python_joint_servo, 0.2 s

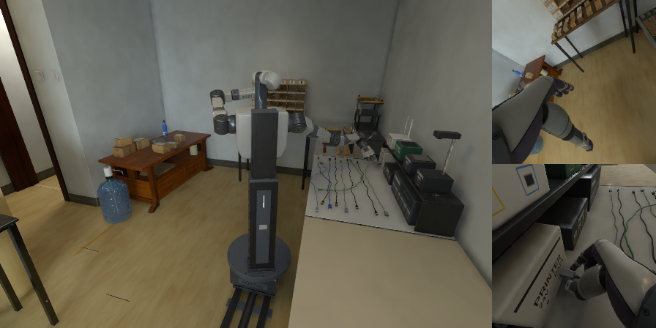R joints 37 52 35 26 -41 -96 153, 211 -868 39, -22 -59 -78, -93 36 0, 8, tips 17 32 123, 15 64 125, 6 45 62, -10 43 55, -22 42 51. L joints 108 9 -85 97 72 -94 86, 516 -71 322, 0 0 -100, -100 0 0, 96, tips 15 12 123, 21 -106 124, 4 -106 125, -13 -107 122, -28 -104 102. Torso joints 672. Base. Camera -1368 170 719, 92 -5 -39, -6 -100 -1
right.servo_j([0.643, 0.916, 0.615, 0.447, -0.710, -1.672, 2.673])
right.gripper.move(0.008)
right.move_thumb(0.017, 0.032, 0.123)
right.move_index(0.015, 0.064, 0.125)
right.move_middle(0.006, 0.045, 0.062)
right.move_ring(-0.010, 0.043, 0.055)
right.move_little(-0.022, 0.042, 0.051)
left.servo_j([1.885, 0.165, -1.475, 1.699, 1.251, -1.649, 1.508])
left.gripper.move(0.096)
left.move_thumb(0.015, 0.012, 0.123)
left.move_index(0.021, -0.106, 0.124)
left.move_middle(0.004, -0.106, 0.125)
left.move_ring(-0.013, -0.107, 0.122)
left.move_little(-0.028, -0.104, 0.102)
torso.move(0.672)
base.move(0.000, 0.000, 0.000)

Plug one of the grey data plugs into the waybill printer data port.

right.servo_j([0.642, 0.915, 0.615, 0.448, -0.710, -1.672, 2.673])
right.gripper.move(0.016)
right.move_thumb(0.016, 0.025, 0.124)
right.move_index(0.015, 0.069, 0.126)
right.move_middle(0.006, 0.044, 0.068)
right.move_ring(-0.010, 0.042, 0.060)
right.move_little(-0.022, 0.041, 0.055)
